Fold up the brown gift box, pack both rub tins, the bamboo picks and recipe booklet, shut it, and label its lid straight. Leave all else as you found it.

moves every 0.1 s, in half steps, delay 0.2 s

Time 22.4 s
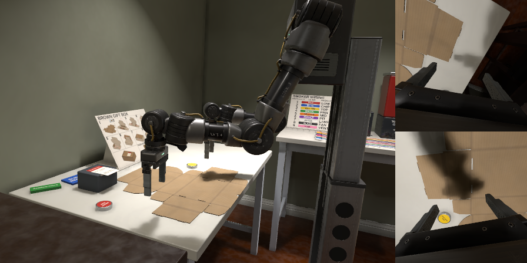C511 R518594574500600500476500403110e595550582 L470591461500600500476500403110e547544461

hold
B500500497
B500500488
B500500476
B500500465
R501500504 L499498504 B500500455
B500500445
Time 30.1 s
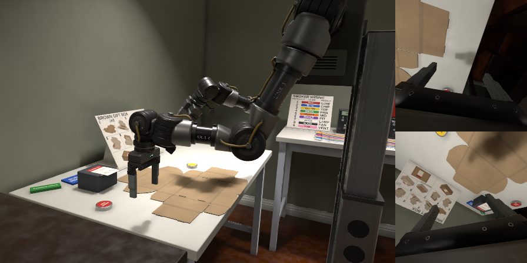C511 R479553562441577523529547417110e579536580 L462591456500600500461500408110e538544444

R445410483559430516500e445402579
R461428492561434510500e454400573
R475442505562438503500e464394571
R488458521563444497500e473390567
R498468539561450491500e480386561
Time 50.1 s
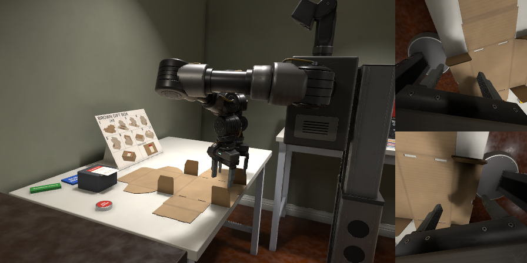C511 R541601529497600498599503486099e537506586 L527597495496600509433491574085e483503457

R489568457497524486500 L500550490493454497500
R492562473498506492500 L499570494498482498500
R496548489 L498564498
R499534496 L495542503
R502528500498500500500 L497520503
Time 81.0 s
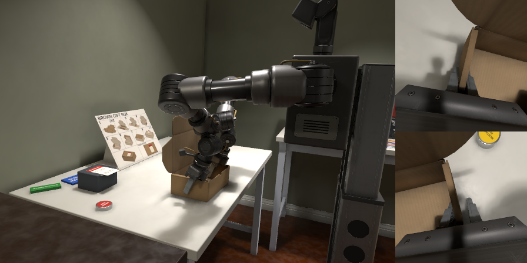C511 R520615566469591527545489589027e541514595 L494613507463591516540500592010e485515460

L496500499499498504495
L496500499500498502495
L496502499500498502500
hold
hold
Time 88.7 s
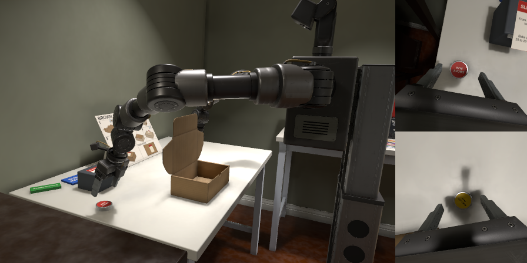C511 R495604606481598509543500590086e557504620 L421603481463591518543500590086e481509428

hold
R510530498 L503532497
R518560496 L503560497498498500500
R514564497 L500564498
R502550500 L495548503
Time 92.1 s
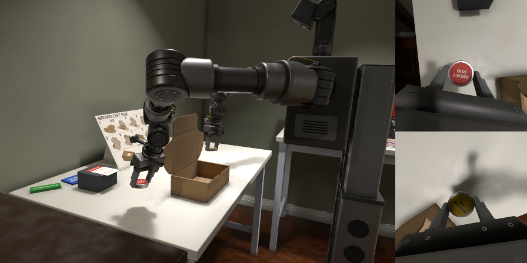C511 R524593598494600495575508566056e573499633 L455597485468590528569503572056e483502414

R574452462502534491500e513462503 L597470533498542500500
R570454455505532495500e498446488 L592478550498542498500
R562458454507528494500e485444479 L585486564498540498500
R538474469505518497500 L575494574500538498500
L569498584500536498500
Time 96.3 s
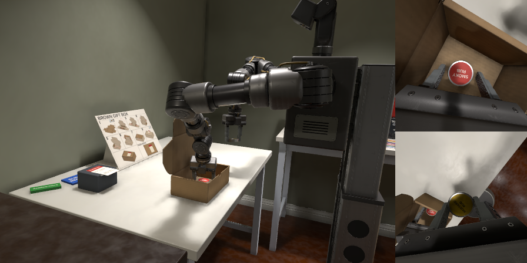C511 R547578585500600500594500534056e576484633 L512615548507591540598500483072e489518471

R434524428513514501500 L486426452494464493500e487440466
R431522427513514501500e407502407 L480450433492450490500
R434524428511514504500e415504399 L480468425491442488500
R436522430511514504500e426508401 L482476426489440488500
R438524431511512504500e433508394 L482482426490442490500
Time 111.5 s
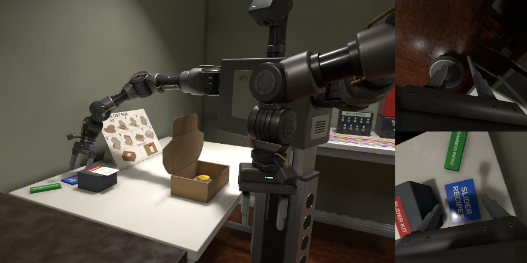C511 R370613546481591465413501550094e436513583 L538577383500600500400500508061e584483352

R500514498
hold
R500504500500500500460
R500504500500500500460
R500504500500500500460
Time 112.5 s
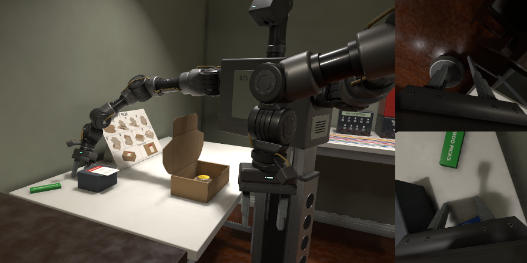C511 R370619545480591464413500550051e435517580 L538577383500600500400500508061e584483352

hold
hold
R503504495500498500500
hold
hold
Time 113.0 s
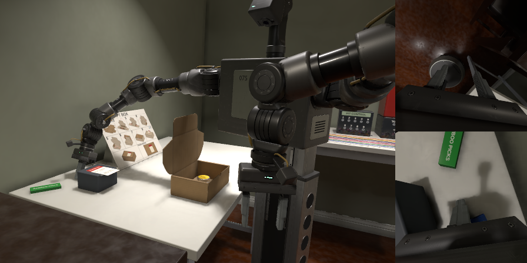C511 R369619545480591464413500550000e434517580 L538577383500600500400500508061e584483352

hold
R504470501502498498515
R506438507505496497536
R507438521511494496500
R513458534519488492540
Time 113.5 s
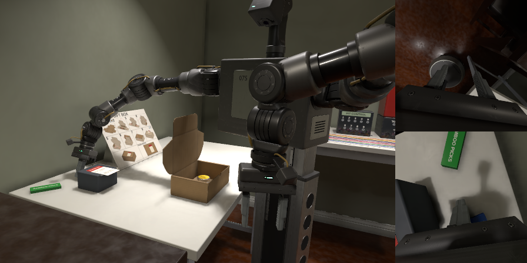C511 R370615545481592465413500549000e435515581 L538578383500600500400500508061e584483352

R515476542524484489539
R513486544524484489540e492492481
R514490546526484488531e489500478
R519492549526484488538e489502478
R516490548526482488500e486498470
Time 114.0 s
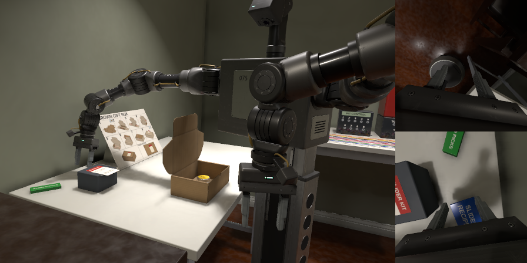C511 R373606555491598481407499538069e434509581 L538578383500600500400500508061e584483352

R515490544524484489500
R509494525517490494500
R504498507
hold
hold
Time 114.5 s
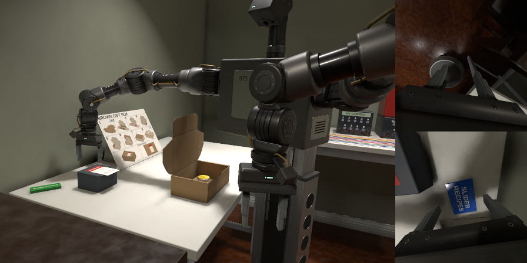C511 R376605565500600500403500526100e432508576 L538578383500600500400500508061e584483352

R504528518
R509558531
R508564527
R502550512
R503536503500502500500
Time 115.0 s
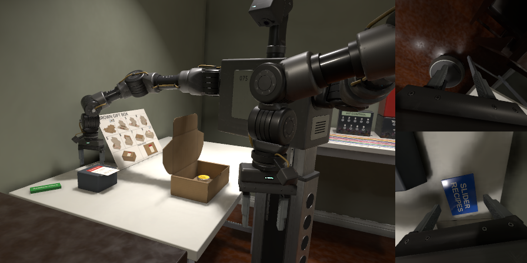C511 R378612569500600500403500526100e432511575 L538578383500600500400500508061e584483352

R502526500
R502514498500500500500
hold
hold
R500500502500500500460
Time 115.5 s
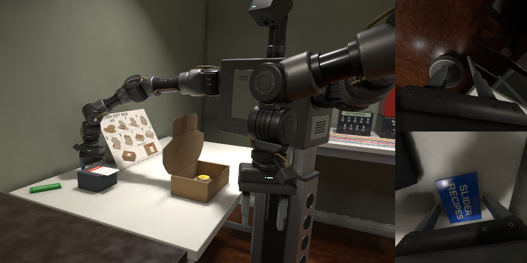C511 R378620570500600500404500527100e431517573 L538578383500600500400500508061e584483352

R500500500500500500460
R500500500500500500460
R500500500500500500460
R500500500500500500460
R500500500500500500490
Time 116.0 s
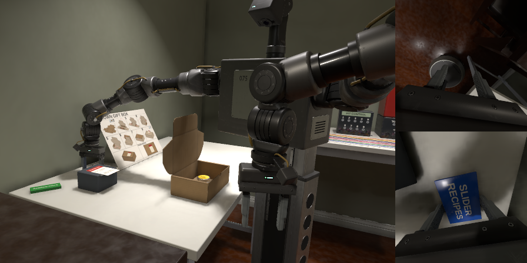C511 R378620570500600500404500527080e431517573 L538577383500600500400500508061e584483352

R500500500500500500490
R500500500500500500490
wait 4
R500456498
R502414491498504500500
R514406468493518497500
R527418443489530496500
R536434427489532494500
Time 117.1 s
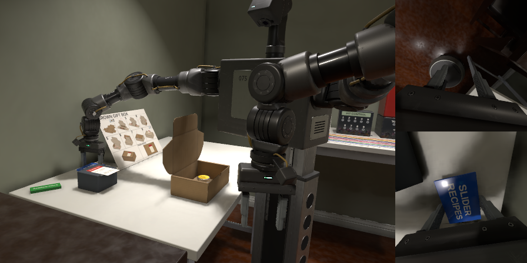C511 R378611569500600499404500528079e432511577 L538578383500600500400500508061e584483352

R542446420489530494500
R548456416491528496500
R554462417493524495500
R558468416495522495500
R557474414497522495500
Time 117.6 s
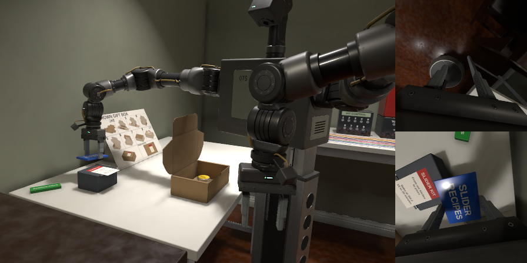C511 R387594550501599490415506552079e437505585 L538578383500600500400500508061e584483352

R559480414497522497500
R559482414497520497500e490492484
R559484414497520497500e486488474
R561488413499520494500
R560492416499522496500
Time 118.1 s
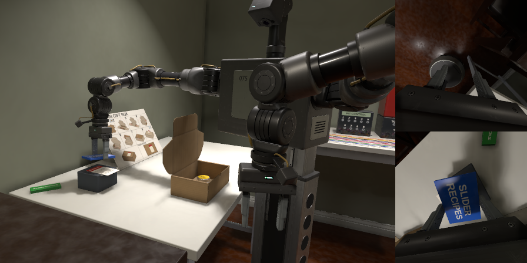C511 R403588528502599487427510568079e436503584 L538577383500600500400500508061e584483352

R559494414501522496500
R560494416501522496500
R560494416503524497500
R560494418505524497500e474488416
R562494417505522497500e477474403
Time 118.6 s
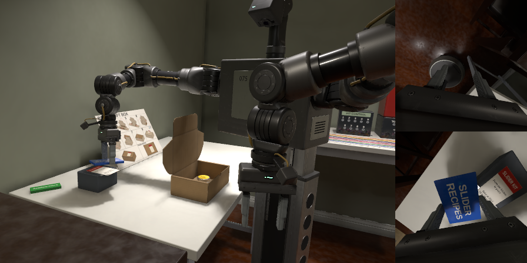C511 R419586505502599487443512581079e430502571 L538577383500600500400500508061e584483352

R565492421506518499500e484470395
R565492423508518500500e487474392
R565490423508516500500e496466384
R566490425508514500500e504466383
R568492426508514500500e513476379
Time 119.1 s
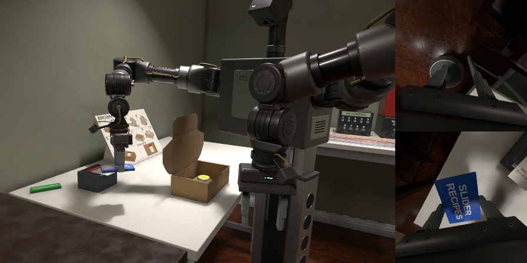C511 R436584483501600493460507591079e425496545 L538578383500600500400500508061e584483352

R565494431508512500500e522470383
R538496459e520474428
R513498485502502500500
hold
hold
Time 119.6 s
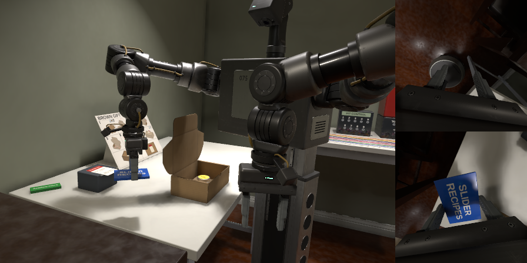C511 R452582465500600500470500595079e428488516 L538578383500600500400500508061e584483352

hold
R502500500
hold
hold
L502500502
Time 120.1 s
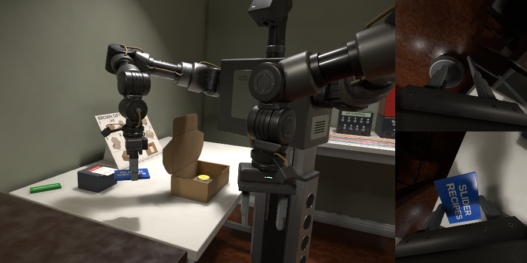C511 R452582466500600500471500596079e428488516 L538577383500600500400500508061e584483352

L506500501
L508500500
hold
hold
hold
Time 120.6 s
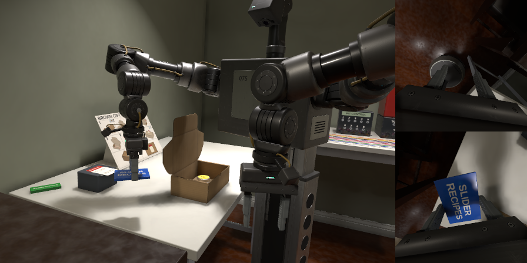C511 R452583466500600500471500596079e428488516 L539578383500600500400500508061e585484352

hold
B500500498
B500500494
B500500488
B500500481
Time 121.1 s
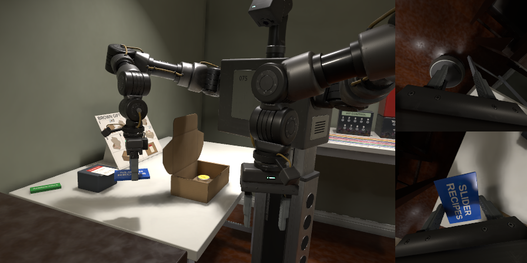C511 R452582466500600500471500596079e428488516 L539578383500600500400500508061e584484352

B500500476
R498500502 B500500471
L498500500 B500500466
R500498502 B500500460
B500500455
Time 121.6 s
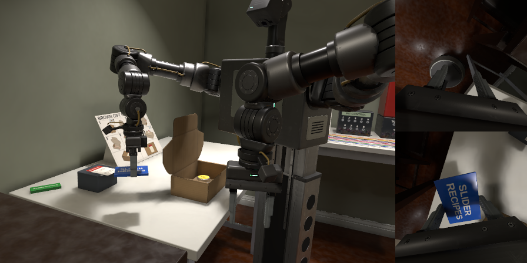C511 R449582475500600500478500598079e430488527 L530578386500600500401500516061e573484352

L498498502 B500500452
R500500502 B501500446
B501500442
B500500439
B500500435
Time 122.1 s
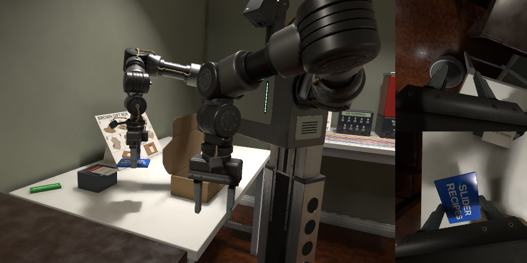C511 R446582498500600500495500600079e436488552 L510577396500600500405500533061e547484354

B500500431
B500500427
R500500502 L500500502 B500500425
B501500423
B501500421
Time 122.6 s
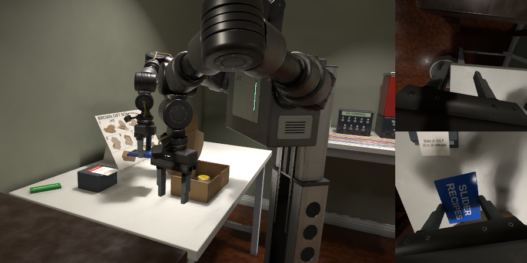C511 R450582531500600500521500598079e454488586 L486577416500600500417500555061e510484366

B500500419
B500500417
R502498502 B500500416
B500500415
B500500415
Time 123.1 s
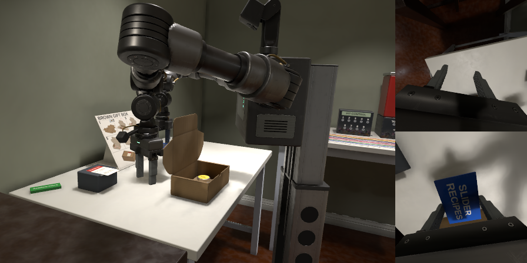C511 R464583567500600500549500587079e485488619 L464578447500600500437500578061e472484392

B501500414
B501500414
B500500416
B500500417
L502498500 B500500419
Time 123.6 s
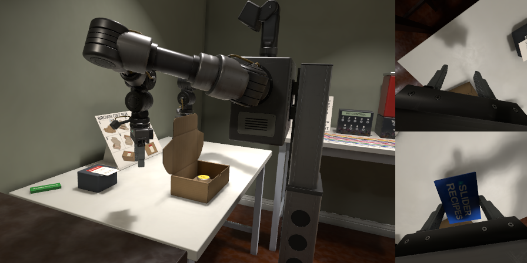C511 R491582600500600499575500567079e527488642 L452578486500600500466500594061e443484431

B500500419
B501500422
B501500424
B500500428
B500500432
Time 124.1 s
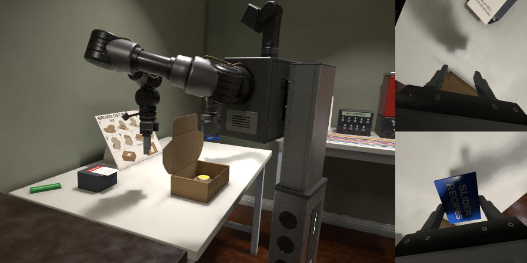C511 R525582621500600500591500540079e572488650 L453577524500600500496500600061e427483475

R500498498 B500500433
B500500438
B500500442
B501500447
L500500498 B501500451
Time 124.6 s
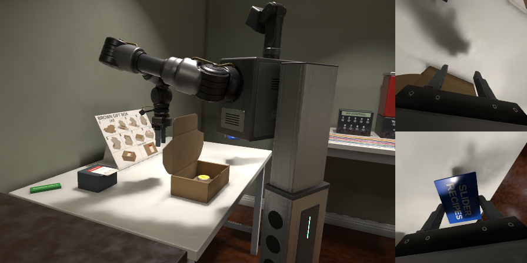C511 R558582629500600500599500515079e611488645 L463577555500600500522500597061e426483514

B500500456
R498498498 L500500498 B500500461
B500500465
L498500498 B500500470
B500500476
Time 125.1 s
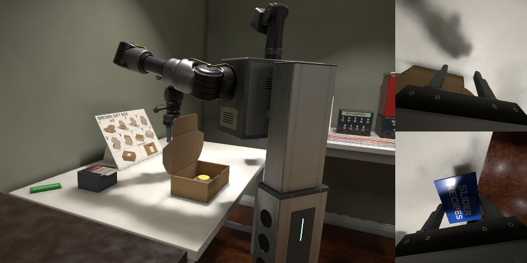C511 R581582631500600500600500497079e636488637 L474577574500600500539500592061e430484541

B500500482
R498500498 L500500498 B500500487
B500500492
hold
hold
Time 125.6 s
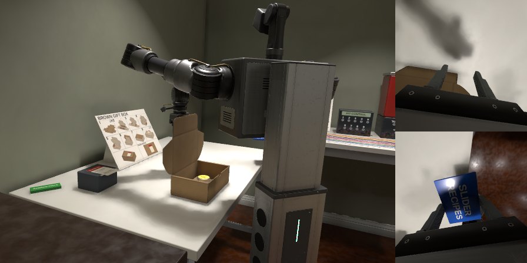C511 R591582630500600500599500489079e647488631 L481578582500600500547500588061e434484553

hold
L459500488506498499500
L418500479512494498500
L401502468513490495500
L400506464512488498500
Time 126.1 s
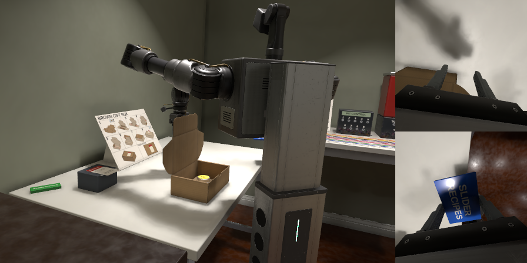C511 R592583630500600500599500488079e647488631 L478578582500600502547499588061e431484550

L402508463508486500500e454518391
L405510465506484501500
L409510464505482503500
L406512463503480503503
L404516461503478503500
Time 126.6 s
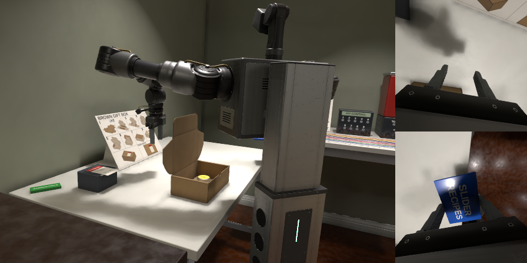C511 R592582629500600500599500488079e647488631 L452579573501599511536489593061e416490520

L403518457501476504500
L405516457499476506500
L405516459498476509500e500514451
L406518461496474509500e500508461
L406518461496474509500
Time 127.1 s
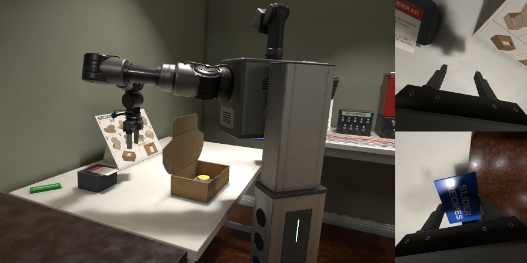C511 R592582629500600500599500488079e647488631 L426583562496599513517488598064e413498498

L405520459494474509500
L407522454494474509503
L407522454494474511500
L408522450494474511500
R502500500 L410524452492474512500
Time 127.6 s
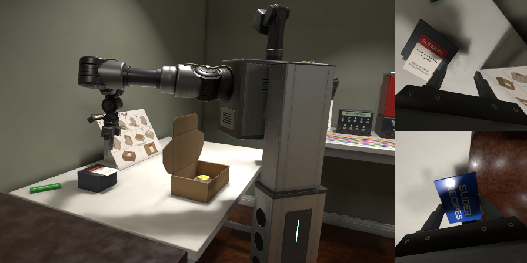C511 R592582629500600500599500488079e647488631 L400589551486599506494493600067e413502490

L410524452492472512500
L412524451493472514500
L411526447491474514500
L413526445491474514500
L415526444491472516500
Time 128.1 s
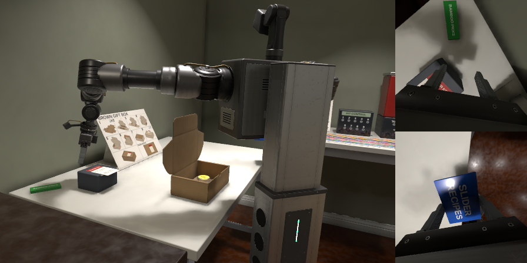C511 R592582629500600500599500488079e647488631 L376596537476597495469498595067e413504489

Re498500500 L417528446491472516500e500524537
L424528449491474516500e499530543
L452518467494482511500e500524529
L482506492e499510515
hold
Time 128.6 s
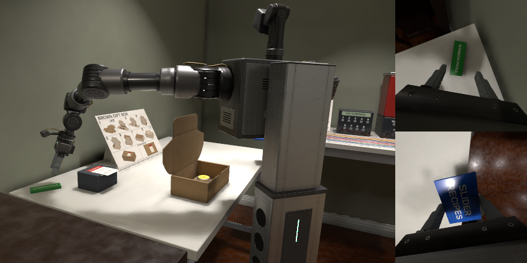C511 R592582629500600500599500488079e647488631 L353603521468592479447500585067e413509498

hold
hold
hold
L500500502
hold
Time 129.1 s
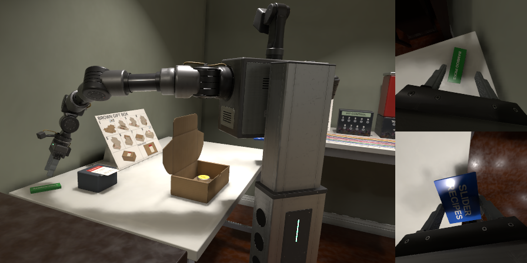C511 R592583629500600500599500488079e647488631 L351604520466591477444500583067e413510499

L501514494
L498544482
L495560478
L493554485
L494542493500500500500
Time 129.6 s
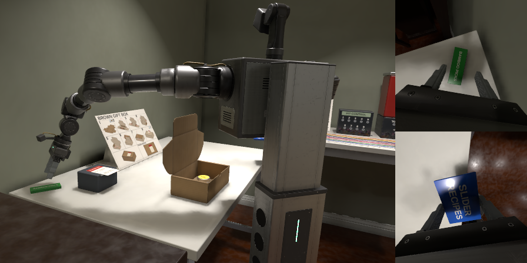C511 R592582629500600500599500488079e647488631 L351608518466591477444500583067e413512499

L497530497
L498518498
hold
hold
L500500500500500500460
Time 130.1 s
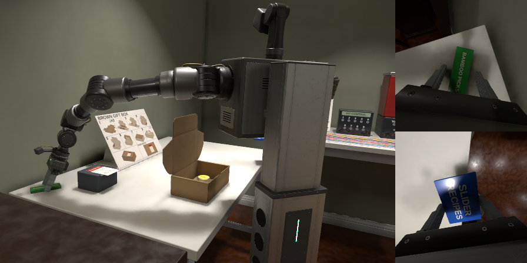C511 R592582629500600500599500488079e647488631 L349619516466591477444500583067e414519504

L502500500500500500460
L502500500500500500460
L500498500
L500498500500500500460
L500500500500500500460
L500500500
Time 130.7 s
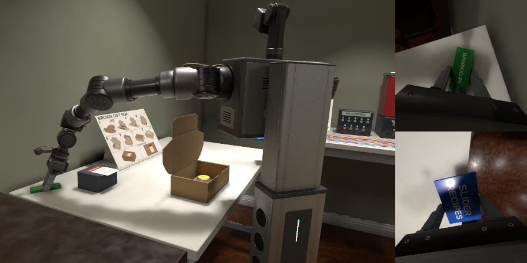C511 R592582629500600500599500488079e647488631 L349619516466591477444500583040e414519504

hold
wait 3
L506458507500502500500
L516422519502508498500
L537422539505518497500
L556446560509526496500
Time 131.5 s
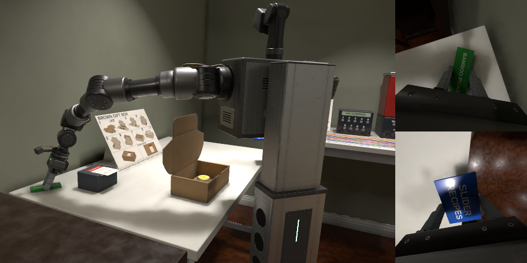C511 R592583630500600500599500488079e647488631 L349616517466591477444500583038e413517502

L564460572509528496500
L567464576509530496500
L569466575509530496500
L572468571509530496500
R500498500 L574470568507528496500
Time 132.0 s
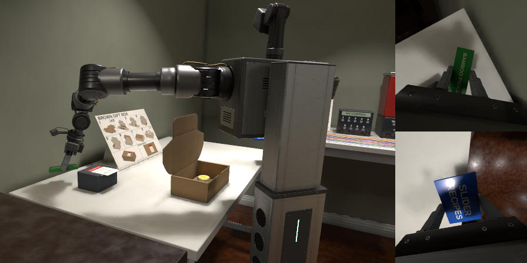C511 R592582629500600500599500488079e647488631 L363601532465593492464495593038e413508490

L577472572507528496500
L577474574508528498500e498488519
R502500500 L577478572506526499500e499488525
L580480571506526499500e498492531
L583484566506524499500e501494535
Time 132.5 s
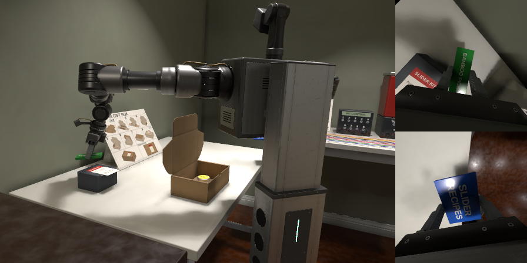C511 R592582630500600500599500488079e647488631 L383593552467594508490488599038e413506490

R500500500 L581486565506524501500e502490538
L583488564506524501500
L583490564504522501500
L583490564503520503500
L583490566501520504500
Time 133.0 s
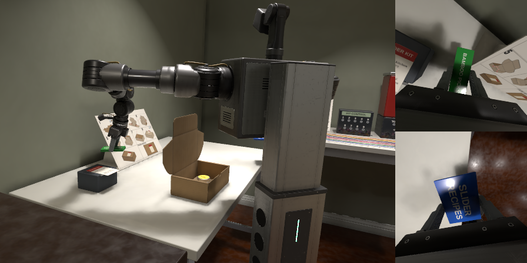C511 R592582629500600500599500488079e647488631 L405589570470593521513483598038e413504500

L583492564499518504500e517486588
L581490565497516505500e523484601
L579488565495514507500e536472611
L577488565493512508500e548460619
L575486564490510508500e566452627
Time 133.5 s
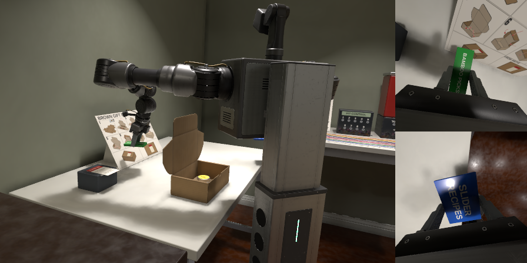C511 R592582629500600500599500488079e647488631 L428586587470592526530483594038e416501523

L575486566484504510500e589444639
L568490559480498512500e604452633
L543492538486498509500e573472583
hold
hold
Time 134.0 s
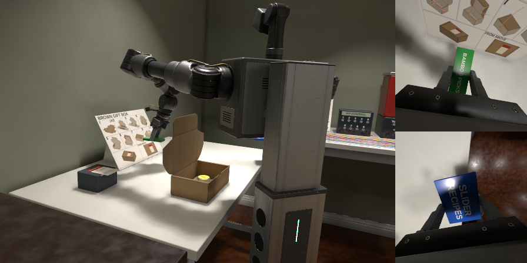C511 R592582629500600500599500488079e647488631 L448583605464592517537498593038e436488558

hold
L500498500
hold
hold
hold
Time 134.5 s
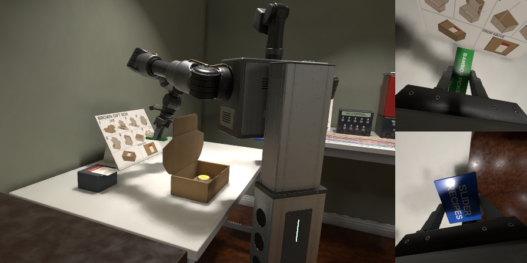C511 R591582629500600500599500488079e647488631 L449583606463592514536500593038e439487561

R498498498 L497500497 B498500502
B494500510
B488500521
R499498496 L499498496 B481499533
L498498492 B475499543
